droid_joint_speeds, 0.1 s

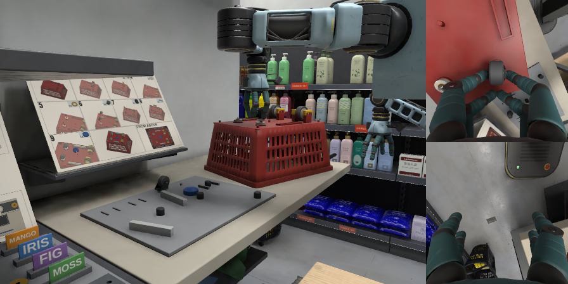R joints -12 14 7 126 17 -114 -87, 334 -302 47, 0 0 -100, 0 100 0, 112, tips 19 -66 131, 19 66 131, -19 66 131, -19 -66 131. L joints 91 56 -90 109 -89 91 -142, 455 219 217, 0 0 -100, -96 27 0, 24, tips 18 20 130, 19 -21 131, -19 -8 126, -19 7 127. Torso joints 743. Base. Camera -363 887 303, 84 -51 -17, -52 -85 0

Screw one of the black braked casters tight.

[0.00, 0.00, 0.00, -0.01, 0.00, 0.00, 0.00, 0.00, 0.000, 0.000, 0.000, 0.000, 0.000, 0.000, 0.000, 0.000, 0.000, 0.000, 0.000, 0.000, -0.03, 0.08, 0.05, 0.17, -0.01, 0.02, 2.14, 0.53, 0.000, 0.056, 0.005, 0.000, -0.071, 0.001, 0.000, -0.095, 0.020, 0.000, 0.100, 0.020, 0.000, 0.000, 0.000, 0.00]
